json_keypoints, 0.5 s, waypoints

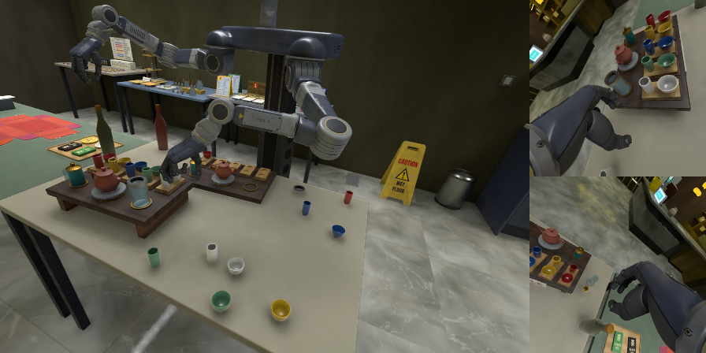R 513 -435 382, 0 0 -100, 98 20 0, 19, tips 15 30 124, 24 65 126, 7 65 125, -10 40 66, -21 39 60. L 504 94 181, 0 0 -100, -81 59 0, 62, tips 15 -8 124, 24 -85 125, 7 -85 125, -10 -40 66, -22 -39 59. Base. Camera 863 653 560, -71 -51 -49, -62 78 9
{"right": {"points": [513.4, -435.4, 502.2, 493.9, -439.2, 382.3, 532.5, -431.2, 382.2], "thumb": [15.3, 30.1, 123.9], "index": [24.1, 64.5, 125.6], "middle": [6.6, 64.5, 125.0], "ring": [-9.7, 40.5, 65.7], "little": [-21.1, 39.2, 59.6]}, "left": {"points": [504.3, 93.9, 300.8, 471.2, 117.8, 180.7, 537.3, 69.3, 180.8], "thumb": [15.0, -8.4, 124.4], "index": [23.9, -85.3, 125.2], "middle": [6.5, -85.3, 125.3], "ring": [-10.1, -40.0, 65.6], "little": [-21.7, -39.4, 59.3]}, "base": [0.0, 0.0, 0.000]}

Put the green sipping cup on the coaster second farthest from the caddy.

{"right": {"points": [513.3, -435.0, 502.6, 493.7, -438.8, 382.7, 532.5, -430.8, 382.6], "thumb": [15.5, 30.6, 123.9], "index": [24.2, 64.5, 125.6], "middle": [6.5, 64.7, 125.0], "ring": [-9.8, 40.3, 65.4], "little": [-21.2, 39.1, 59.1]}, "left": {"points": [575.5, 266.0, 249.0, 537.0, 277.2, 128.7, 615.6, 254.4, 129.3], "thumb": [15.1, -8.6, 124.4], "index": [23.8, -85.5, 125.2], "middle": [6.5, -85.5, 125.3], "ring": [-10.1, -40.1, 65.8], "little": [-21.5, -39.4, 59.3]}, "base": [-0.1, 0.0, 0.000]}
